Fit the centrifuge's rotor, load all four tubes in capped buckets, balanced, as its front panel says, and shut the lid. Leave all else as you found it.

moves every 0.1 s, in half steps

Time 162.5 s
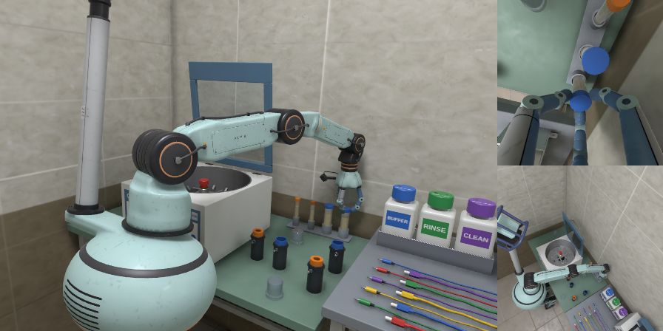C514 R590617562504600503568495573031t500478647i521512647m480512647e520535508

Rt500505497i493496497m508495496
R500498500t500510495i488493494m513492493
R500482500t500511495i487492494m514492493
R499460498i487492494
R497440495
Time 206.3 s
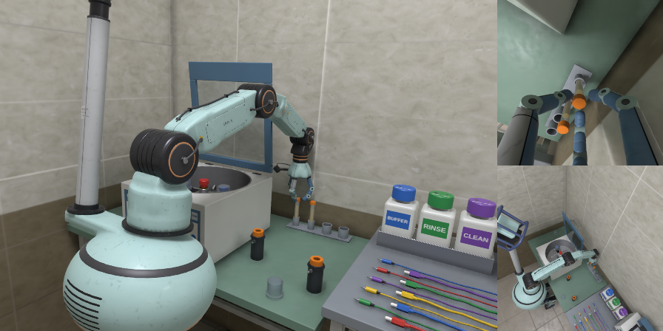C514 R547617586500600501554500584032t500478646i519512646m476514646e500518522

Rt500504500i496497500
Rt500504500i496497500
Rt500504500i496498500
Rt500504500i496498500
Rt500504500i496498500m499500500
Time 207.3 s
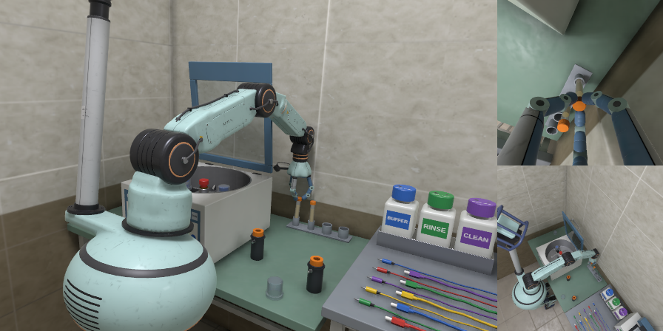C514 R547616586500600500554500584017t500487646i510506645m478512646e500517521

R504442494t500504498i495497497m505497498
R506432484t500505498i493497497m506496498
R511432464500492500500t500506498i493496496m507496497
R514440440500480500500
R505452422498470501500m507496497
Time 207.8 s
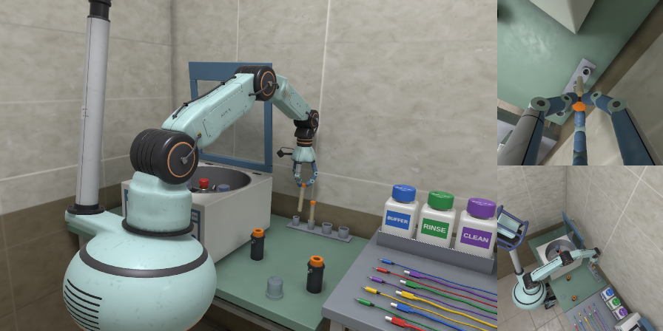C514 R549600581500600501550499587016t500488646i509505645m479512645e499503515

R489462417498460501500
R467472412500450500500i493496496m508495497
R444480411500440500500t500507496i491496495m509494496
R432488417498438501500t500508496i490495494m511493495
R426492424498438501500i489495494
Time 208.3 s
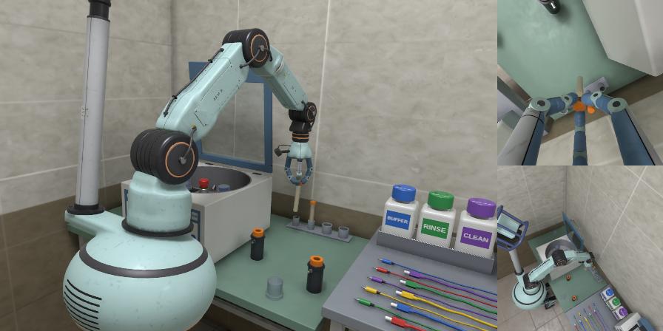C514 R540591555500600502501498600015t500488645i509505645m479512645e490481500

R422496424498436501500
R420498425498438501500
R417498420498442501500i490495494m512493495
R417498415498448501500
R424498415498462501500
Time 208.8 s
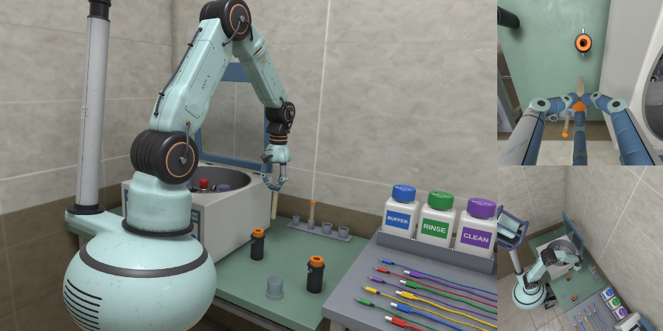C514 R518590533499600501448499585015t500488645i509505645m479512645e477466486

R433500419498478501500
R454502440498492501500
R470504461
R486504480t500506497i492496496m510495496
R497502493498500501500t500504498i494498497m508496497
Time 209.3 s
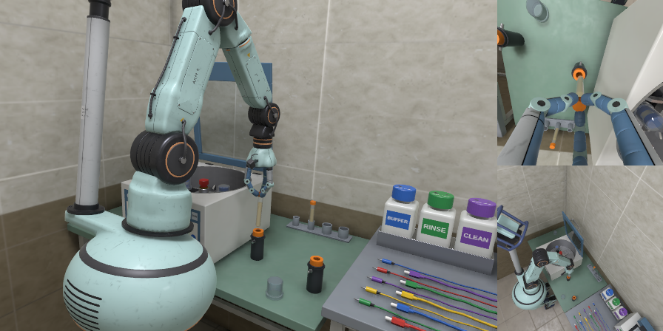C514 R506591519499600501440499580015t500488645i509505645m479512645e469460478

hold
hold
Ri494497497
hold
hold
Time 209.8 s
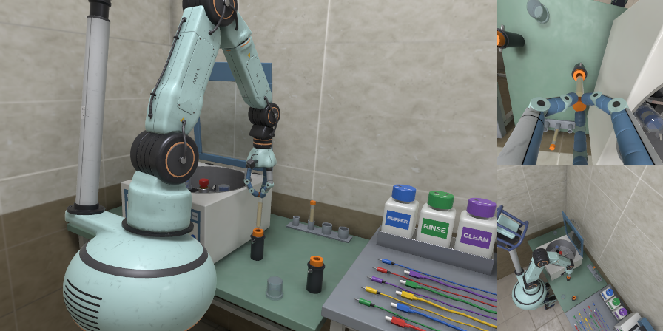C514 R506591519499600500439499580016t500488645i509505645m479512645e469460478

R498508496501500497500
R495518494503500496500
R496524495
R499532498
R503558501
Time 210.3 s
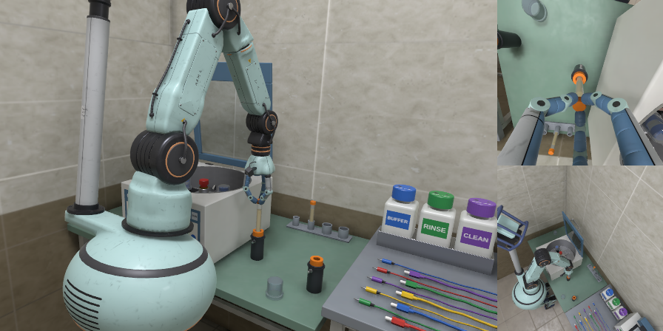C514 R506598518500600501439499580016t500488645i509505645m479512645e471462480

R501582502
R500588500499500498500t500505497i493497496m508495496
R500576500t500506497i491497496m509494496
R499552498t500508496i490496494m511493495
R500526500i489496494
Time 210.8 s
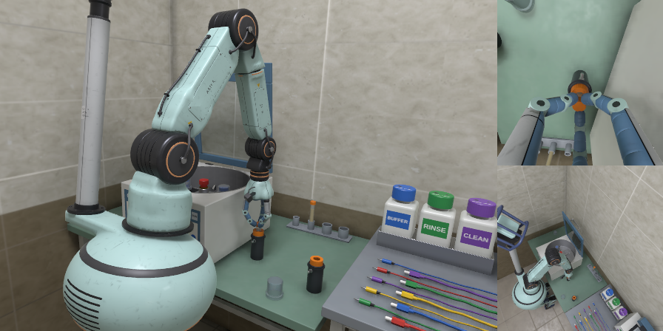C514 R506617518501600501439500580015t500488645i509505645m479512645e483472493

Rt500506497i492497496m510494496
Rt500505498i494498497m508495497
R500504500t500506497i492497496m510495496
Rt500507497i491496496m511494496
R500500500t500508496i490496495m512493495
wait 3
R500500500
hold
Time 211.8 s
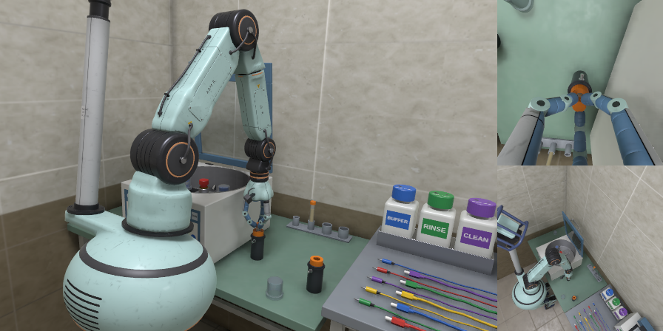C514 R506617518501600501439500580015t500488645i509505645m479512645e483473494

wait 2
Rt500507497m511494495
R501502502t500503499i495498498m506497498
R501504502500498500500t500499500i501500500m500500501
Rt500498500i502501500m498501500
R500500500500502500500t500496500i504502500m496502500
R500482500t500486501i514508501m491506500
R504458505t500485501i514509501m491506501
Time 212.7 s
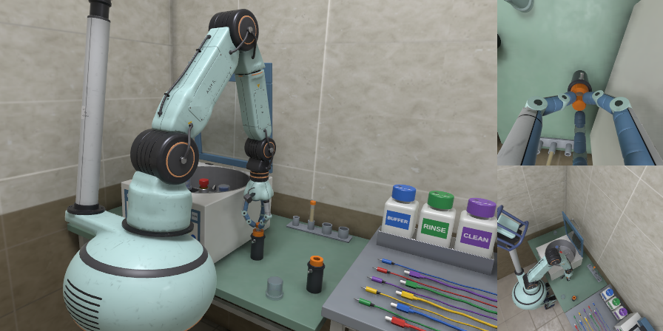C514 R506615518501600501440500580026t500482646i514508645m475514646e483472493

R520442524500506500500t500490501i511507501m496503501
R542438546501516502500t500496500m502499500
R567454570501532502500m506496500
R584476584499546503500m505497500
R590492590498558501500
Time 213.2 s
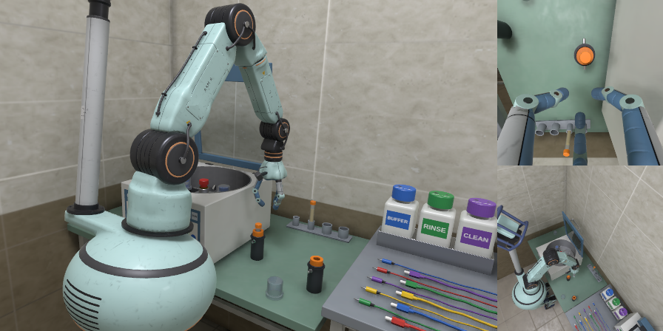C514 R519603532500600501459499591042t500472646i524514646m474515646e482471492

R590500590500564500500
R587506589502566499500
R590506590503566501500
R588506591503560501500
R588508591502554499500
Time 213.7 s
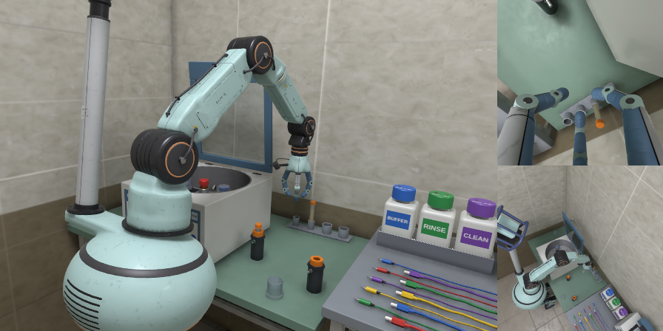C514 R543603557499600500518500598041t500472646i524514646m475514646e496489505

R585508590502540499500
R578508585502524499500
R559508563502512499500
R537510540
R518506520
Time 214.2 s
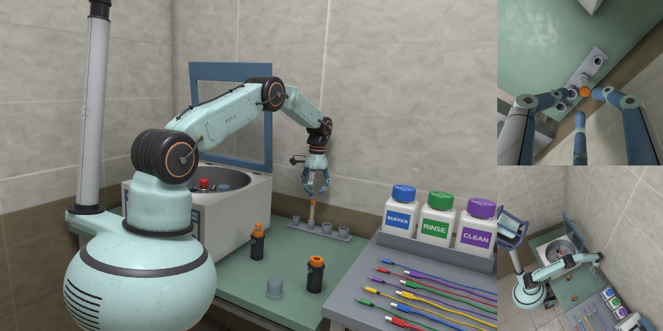C514 R561606576499600500539501592041t500472646i524514646m475514646e506514515

R506502508
hold
hold
hold
R499514503t500504500i497498500m504498500
R501530506499500498500
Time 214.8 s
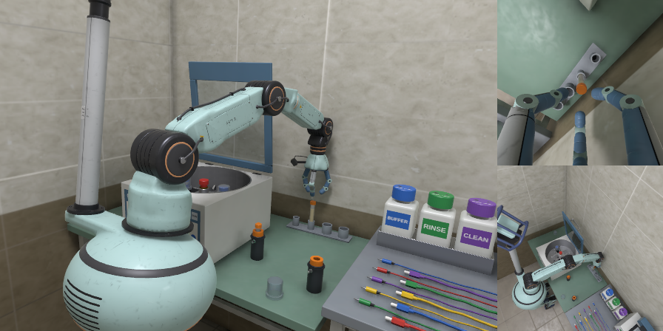C514 R562607577500600500539500592040t500472646i524514646m476514646e506516516

R501542506t500504500i497498500m504498500
R500544504t500504500i496498500m504498500
R501534502t500504500m504498500
R501522502t500504500i497498500m504498500
Rt500504500i496498500m504497500
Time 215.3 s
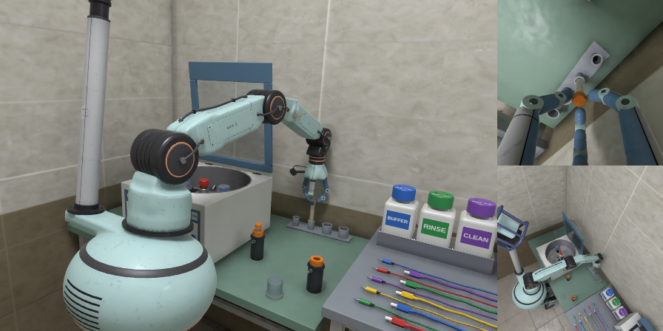C514 R562616578500600500539500592028t500478646i520512646m481511646e507522518

Rt500504500i497498500m504497500
Rt500504500i496498500m504497500
Rt500504500i496498500m504498500
Rt500499500i496498500m500500499
Rt500502499i498499499m503498498
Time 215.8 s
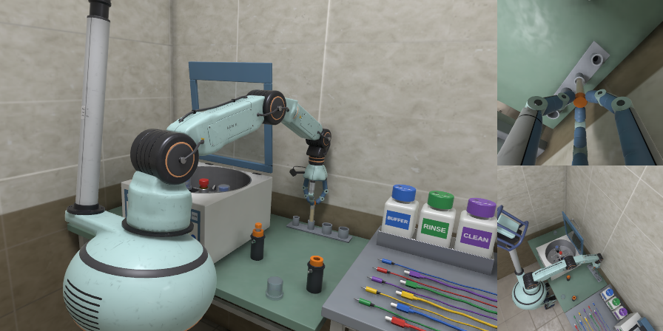C514 R562617578500600500539500592020t500482647i515509647m485509647e507522518

R500496500t500506497i493496496m509495495
R500478500t500509496i492495495m511494495
R501456497
R499442489
R496438478t500507497
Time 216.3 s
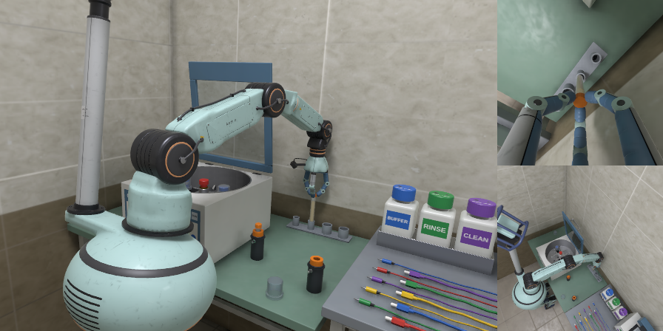C514 R562607577500600500539500592017t500483646i515508646m486508646e506517516

R490440443
R485450408m509494496
R482460384t500508497i491495496
R479470377t500509496i490494494m511493494
R480476374t500510496i488493494m512492493
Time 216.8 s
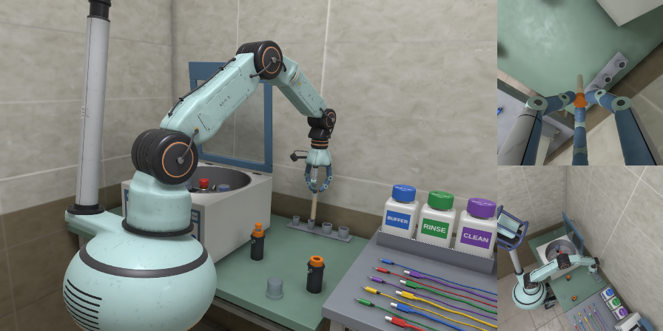C514 R558595549501600501539499592017t500484646i514508646m486508646e501490501

R482480374t500510495m513492492
R480484370i488493494m513492493
R480488370
R479490368
R479490368
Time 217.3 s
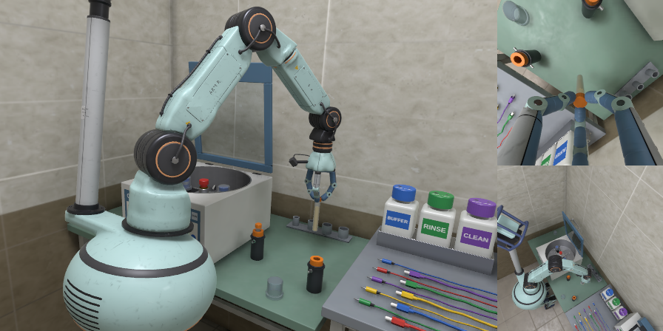C514 R553591514500600501539499592016t500484646i514508646m486508646e494473484

R480494370
R481496372497498499500
R481498376
R482500384
R488502415
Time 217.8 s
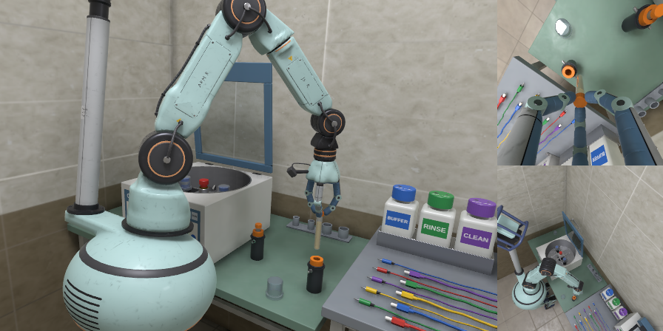C514 R548591481501600501538499592016t500484646i514508646m486508646e488465470

R492504442
R498504472
R500502491t500507497i492496496m508494496
hold
hold
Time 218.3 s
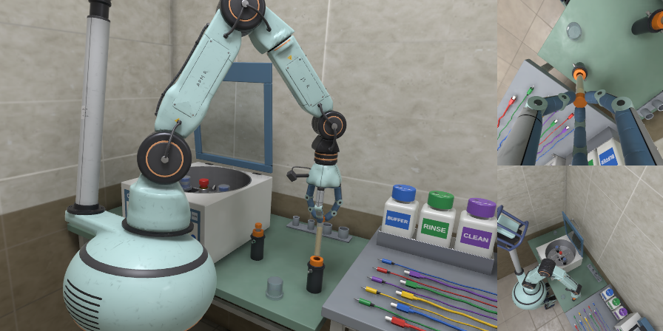C514 R547591475501600500538499592017t500484646i514509646m486508646e487464468

Ri492495496
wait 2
R499504498
R498508496501500497500
R498518496
R499530498
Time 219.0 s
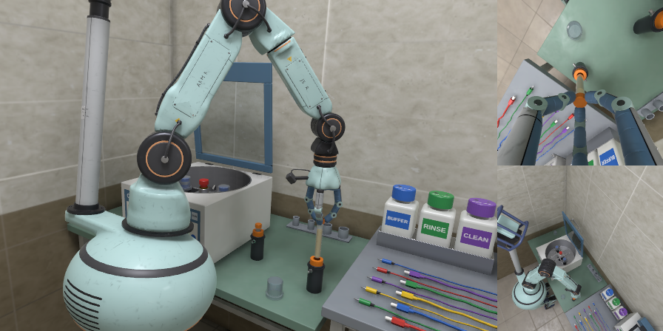C514 R547593474502600501538499592017t500484646i514509646m486508646e488465468

R500558500
R500582500
R500586500m510493495
R500576500t500509496i490494495m511492494
R500554500t500510495i489493494m512492493
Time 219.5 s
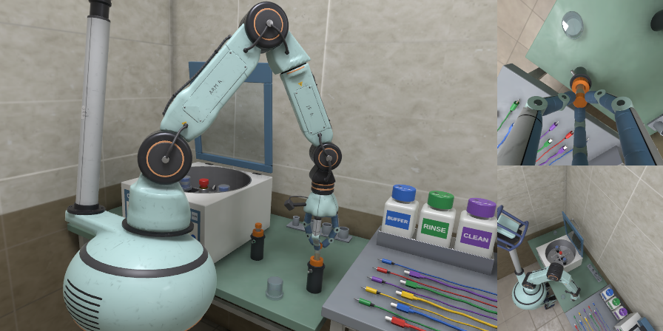C514 R547611474501600501538499592017t500484646i514509646m486508646e502474471

R500526500m513491492
R498510501t500509496i490494495m511493494
Rt500507497i492495496m508494495
Rm508494496
hold
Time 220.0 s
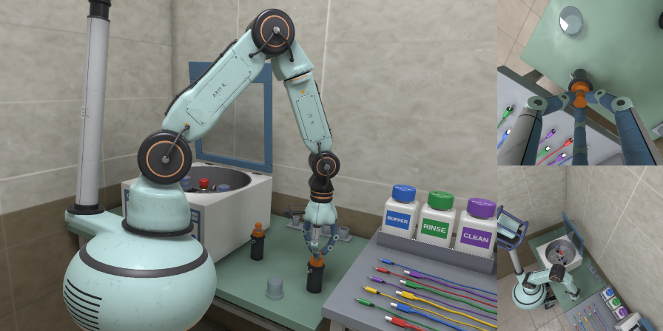C514 R547617475502600501538499592017t500484646i514508646m486508646e505476471

Rt500505498i494496497m507495497
Rt500502499i498499499m502498499
R500498500500498500500t500499500i501501500m499501500
R500498500500500500500t500497500i503502500m497502500
R500496500t500495500i504502500m496503500
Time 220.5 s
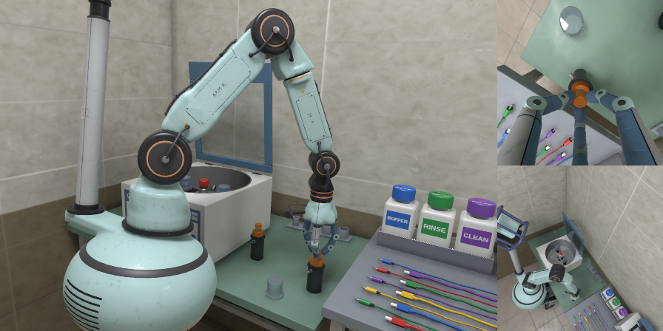C514 R547616475502600501538499593021t500482646i516510646m484509647e505476471

R499478498t500483500i515508500m485509499
R492460497500504500500t500481500i517509501m483510500
R468454493499518503500
R445460486498534505500
R433488485497550508500i503502500
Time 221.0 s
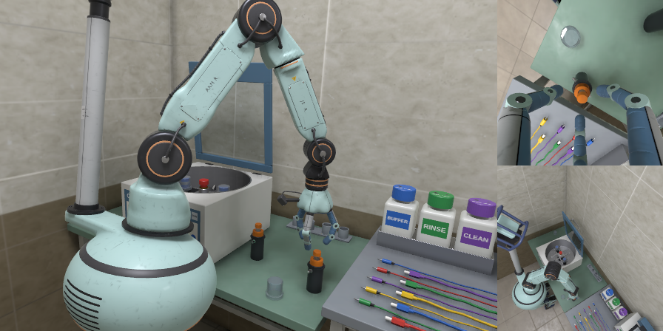C514 R540607473500600500550500586060t500462646i533519647m467519647e496469470

R433516485495560509500
R442538486495564509500
R447550487495566509500
R447564487495564509500
R452570487496556506500
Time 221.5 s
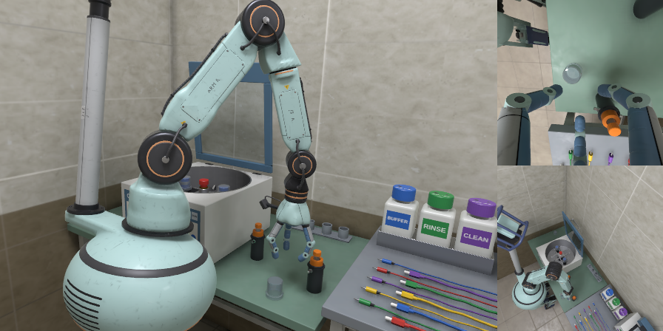C514 R525616469493600498587508548062t500461646i534519647m466519647e500473471

R463562491497534504500
R475546494
R487526495
hold
hold
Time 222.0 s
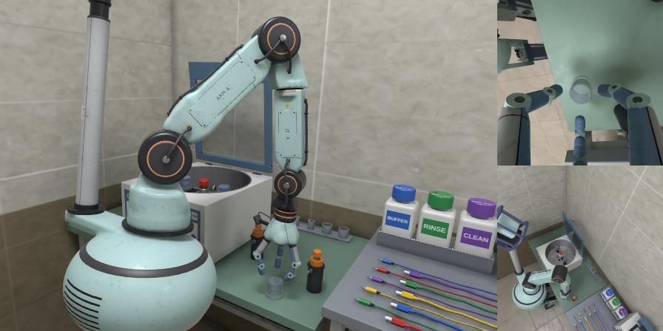C514 R517629467490599498595511529062t500461646i534519647m466519647e509480473

hold
hold
R500520500t500505500i495497500m504498500
R499540498
R501552497m504498500
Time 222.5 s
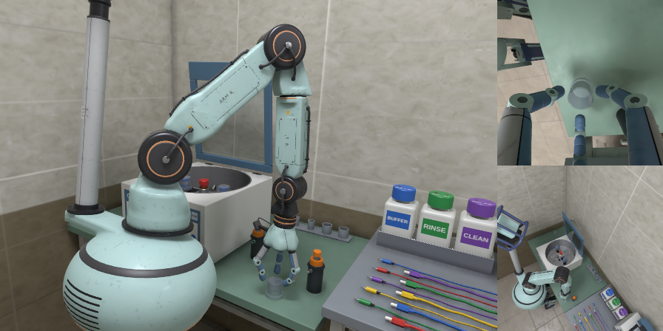C514 R517634467490599498595511529054t500465646i530517647m469518647e512484474

R501556497t500505500i495497500m504498500
R499544498i495497500m504498500
R499524498500500500500t500504500m504497500
R502510499t500504500i495497500m504497500
Rt500504500i495497500m504497500
